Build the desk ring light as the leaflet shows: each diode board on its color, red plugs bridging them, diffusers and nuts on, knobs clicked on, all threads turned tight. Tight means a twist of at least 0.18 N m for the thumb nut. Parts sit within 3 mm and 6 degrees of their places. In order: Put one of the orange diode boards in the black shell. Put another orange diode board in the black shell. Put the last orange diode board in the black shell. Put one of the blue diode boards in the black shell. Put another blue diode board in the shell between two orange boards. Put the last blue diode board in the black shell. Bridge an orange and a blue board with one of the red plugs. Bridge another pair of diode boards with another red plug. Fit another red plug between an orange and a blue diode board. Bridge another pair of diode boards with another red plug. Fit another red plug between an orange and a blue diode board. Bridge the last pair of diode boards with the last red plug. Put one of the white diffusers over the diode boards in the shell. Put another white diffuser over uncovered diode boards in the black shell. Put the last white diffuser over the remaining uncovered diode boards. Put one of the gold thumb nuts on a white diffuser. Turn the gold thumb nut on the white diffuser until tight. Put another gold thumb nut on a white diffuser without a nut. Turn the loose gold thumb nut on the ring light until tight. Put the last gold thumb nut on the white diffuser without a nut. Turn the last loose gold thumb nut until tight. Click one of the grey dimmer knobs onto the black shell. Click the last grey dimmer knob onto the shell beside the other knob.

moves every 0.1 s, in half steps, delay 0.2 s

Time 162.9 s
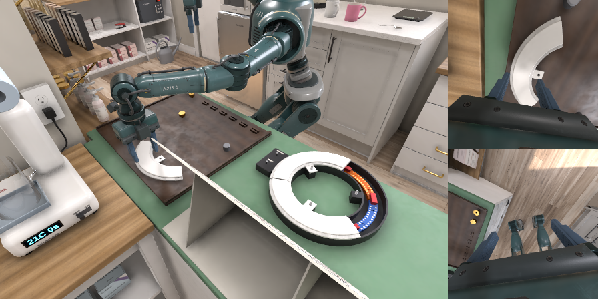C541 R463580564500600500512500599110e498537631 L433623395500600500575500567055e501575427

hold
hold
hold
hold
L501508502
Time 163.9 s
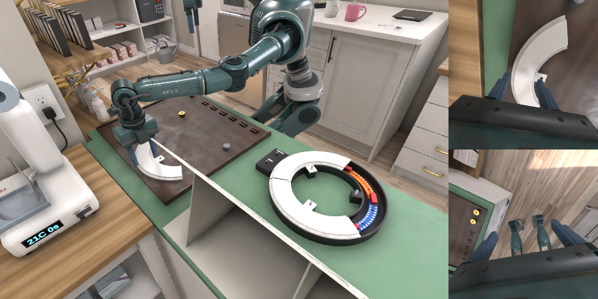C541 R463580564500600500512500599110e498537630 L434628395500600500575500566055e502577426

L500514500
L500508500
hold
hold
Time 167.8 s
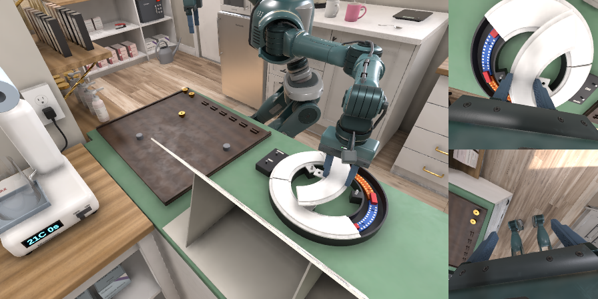C541 R463580564500600500512500599110e497537631 L570619358500600500417500555044e594572429

L592502461499464498500
L566504472499474498500
L538506484499484498500
L516504491
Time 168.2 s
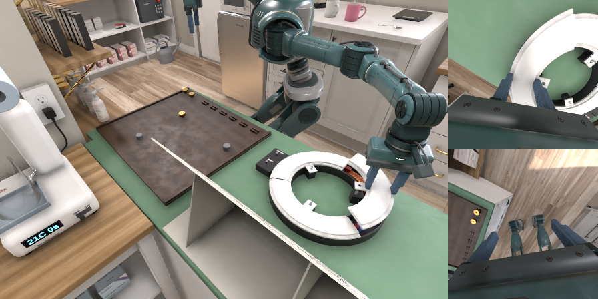C541 R463580564500600500512500599110e497537631 L590619350500600500405500531044e589571425

hold
hold
hold
hold
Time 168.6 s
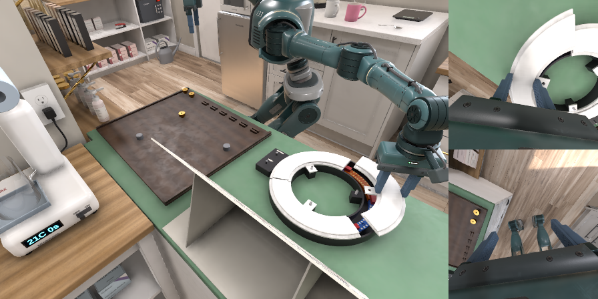C541 R463580564500600500512500599110e498537631 L591620349501600500404501529044e588571424

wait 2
L499500503
L496500505
L493502507
L491502508
L492504510
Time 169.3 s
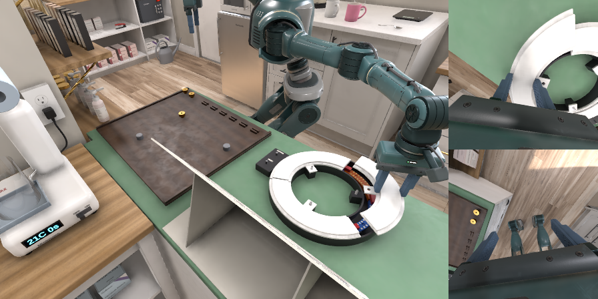C541 R463580564500600500512500599110e497537631 L591620350501600500404501529044e589571425

L492504510499500503500
L492504510
L494504509
L495506506
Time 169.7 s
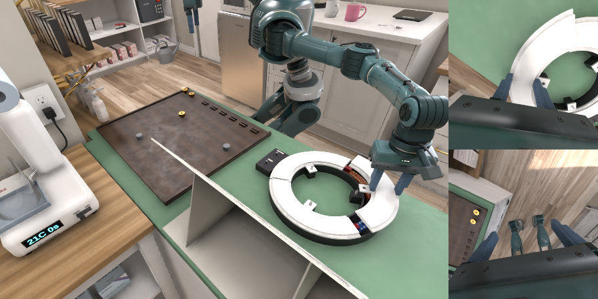C541 R463580564500600500512500599110e497537631 L589621352500600499404500529044e593572427

L493508505
L496510505
L496510505
L496510505
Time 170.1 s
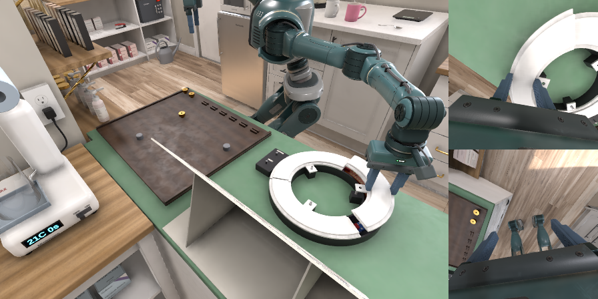C541 R463580564500600500512500599110e497537631 L588623353500600499404500529044e594573428

L498510504
L499510503
L500510500
L500512500
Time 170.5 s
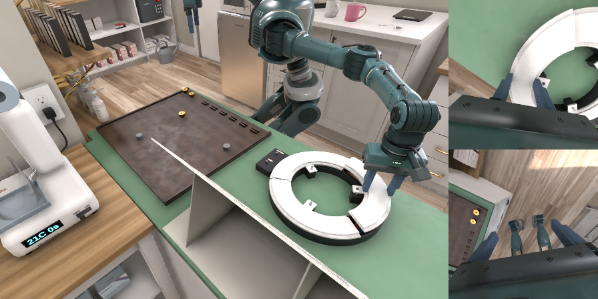C541 R463580564500600500512500599110e497537631 L588625354500600499404500529044e595575429

L500512500
L500510500
L500510500
hold
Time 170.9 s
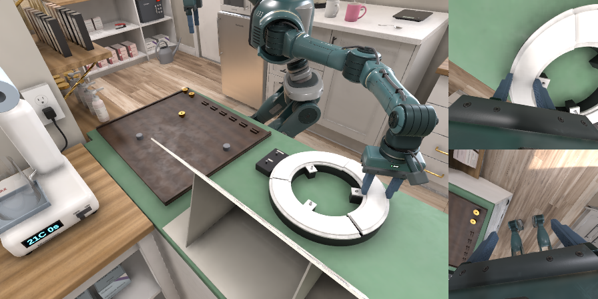C541 R463580564500600500512500599110e497537631 L588628354500600499404500529044e595576429

hold
hold
L500502500500500500510
L500502500500500500508
hold
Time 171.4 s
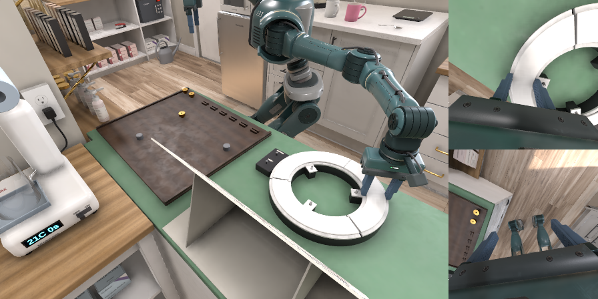C541 R463580564500600500512500599110e497537631 L588628354500600500404500529044e595576429

hold
hold
hold
L500486500
L493472505
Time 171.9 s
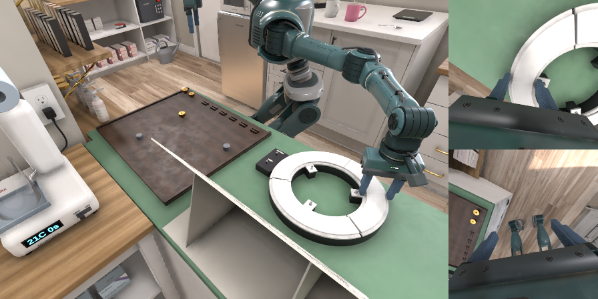C541 R463580564500600500512500599110e497537631 L588628354500600500404500529052e595577429

L469464522500498500500
L437468543500494500500
L411480558500492500500e529494528
L397492569500490500484e525500522
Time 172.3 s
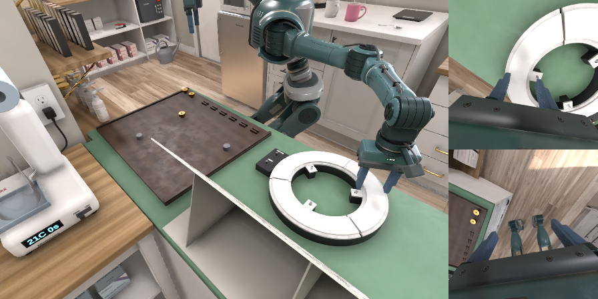C541 R463580564500600500512500599110e497537631 L581622358500600499404500527052e598574432

L393500574503490501500e516506513
L390502576502490503500e508506504
L390502576501488502500
L391500575501488502500
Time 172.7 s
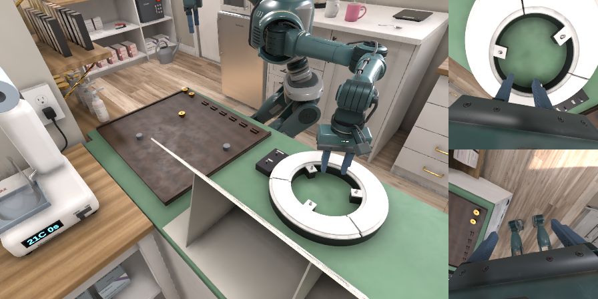C541 R463580564500600500512500599110e498537630 L560621373500600499402501520036e602575435

L391500575503490501500
L392502576503490501500
L393502578501490502500e467504469
L393500581501490502500e459508465
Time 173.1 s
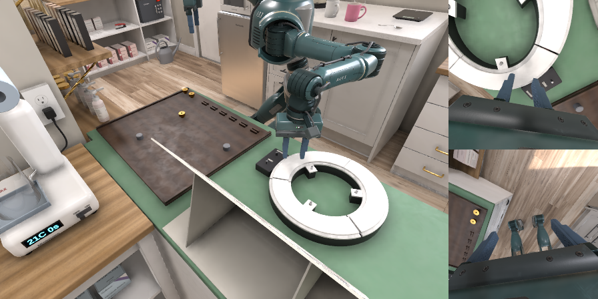C541 R463580564500600500512500599110e498537630 L534621391501600499401501511036e598574432

L397500580501490502500e450504462
L398500582503490501500e440498459
L400500583503488501500e429496457
L401500582501488502500e420498458
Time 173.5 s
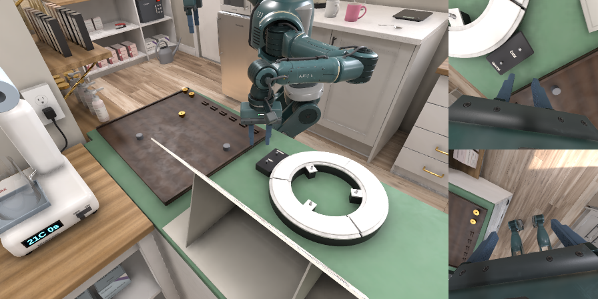C541 R463580564500600500512500599110e498537630 L515621406501600499400501505036e588575424

L402500584501490502500e410496460
L404500586501490502500e402498463
L405500587503490501500e389500469
L406502586503490501500e385502477
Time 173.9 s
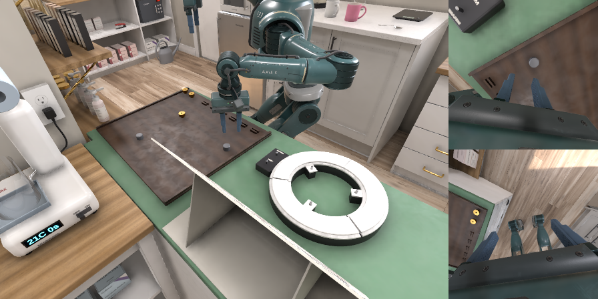C541 R463580564500600500512500599110e498537630 L494621424501600499400501497036e568574415

L406500589501490502500
L409500589500488500500
L407500588500488500500
L409502587501490502500
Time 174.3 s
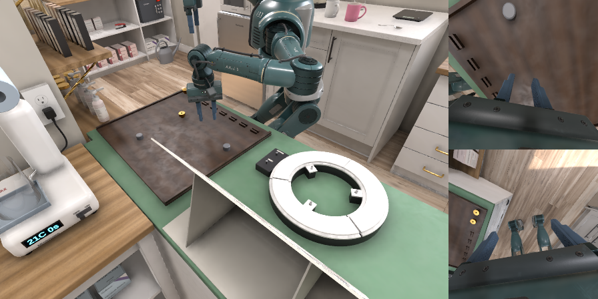C541 R463580564500600500512500599110e498537630 L475621443501600500401501489036e543574412

L415502580501492502500
L425504571500492500500
L447510551500494500500
L470512530
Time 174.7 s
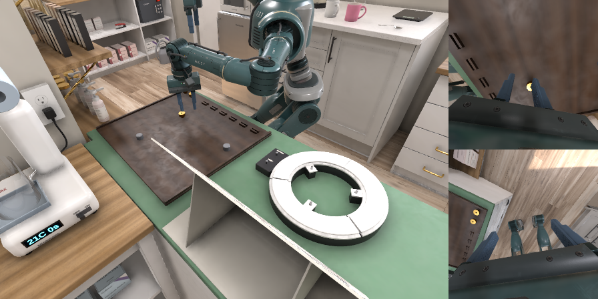C541 R463580564500600500512500599110e498537630 L457621460501600500402501482036e518575418

L488508511501498502500
L495502503
hold
hold
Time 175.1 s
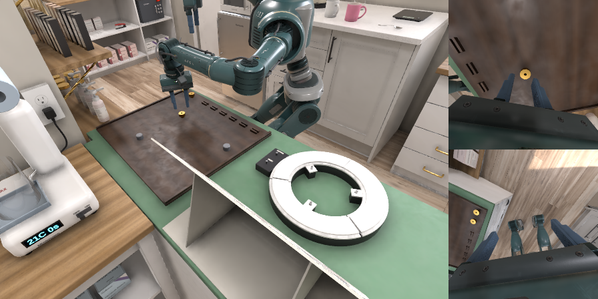C541 R463580564500600500512500599110e498537630 L453623464501600500402501480036e513576420

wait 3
L498508497498512501500
L497518495498522501500
L498528494500524500500
L499532496500522500500
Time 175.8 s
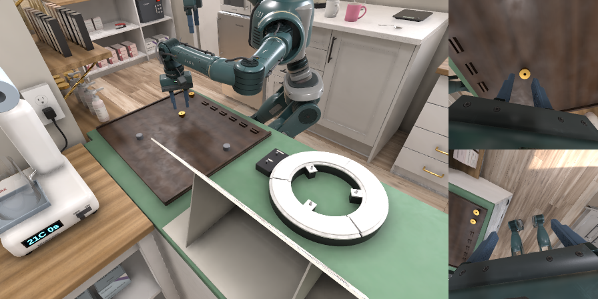C541 R463580564500600500512500599110e498537630 L452624464500600500401500486036e513576420

L499528498
L500522500
L500514500
L500508500
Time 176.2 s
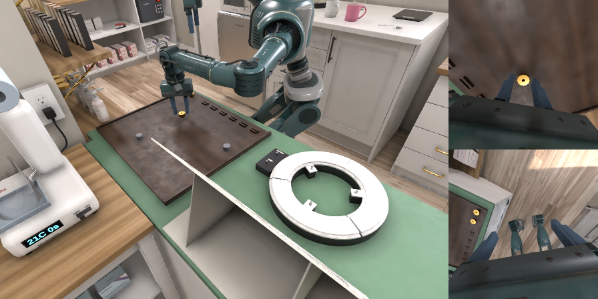C541 R463580564500600500512500599110e498537630 L452630463500600499400500498036e513577420

hold
L500500500500502500500
L500500500500502500464
hold
